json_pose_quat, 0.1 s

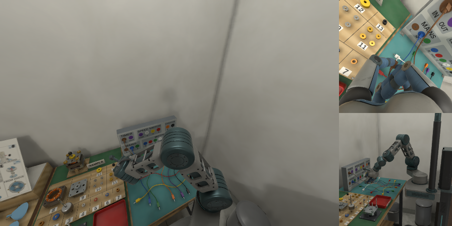R 524 173 112, 59 -1 -81, -2 -100 0, 6, tips 0 -15 157, -22 0 94, 0 11 158, 18 0 123. Base. Camera 22 126 760, 79 -35 -51, -41 -91 0
{"arm": {"position": [0.524, 0.173, 0.112], "rotation": [0.003, 0.950, -0.012, 0.312], "gripper": 0.006, "thumb": [0.000, -0.015, 0.157], "index": [-0.022, 0.000, 0.094], "middle": [0.000, 0.011, 0.158], "ring": [0.018, 0.000, 0.123]}, "base": [0.000, 0.000, 0.000]}

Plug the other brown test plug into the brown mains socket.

{"arm": {"position": [0.570, 0.175, 0.109], "rotation": [0.001, 0.950, -0.009, 0.313], "gripper": 0.000, "thumb": [0.000, -0.005, 0.152], "index": [-0.024, 0.000, 0.098], "middle": [0.000, -0.004, 0.150], "ring": [0.025, 0.000, 0.111]}}
